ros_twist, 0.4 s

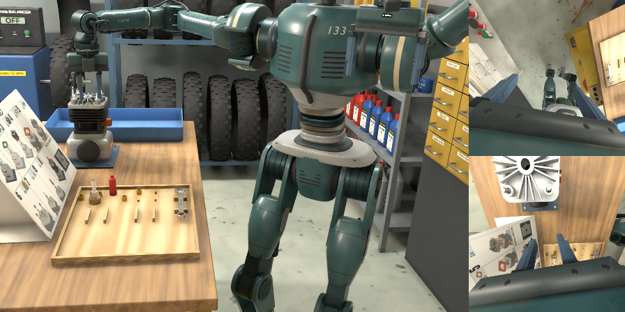R 267 -621 250, 0 0 -100, -74 67 0, 39. L 345 233 440, 0 0 -100, 0 -100 0, 110. Base. Camera 1278 451 617, -81 -46 -36, -51 86 3

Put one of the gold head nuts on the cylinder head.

right_twist: {linear: {x: 0.139, y: 0.166, z: -0.154}, angular: {x: -0.01, y: -0.01, z: 1.94}}
right_gripper: {position: 0.030}
left_twist: {linear: {x: 0.000, y: 0.000, z: 0.000}, angular: {x: 0.00, y: 0.00, z: 0.00}}
left_gripper: {position: 0.110}
cmd_vel: {linear: {x: 0.000, y: 0.000}, angular: {z: 0.000}}
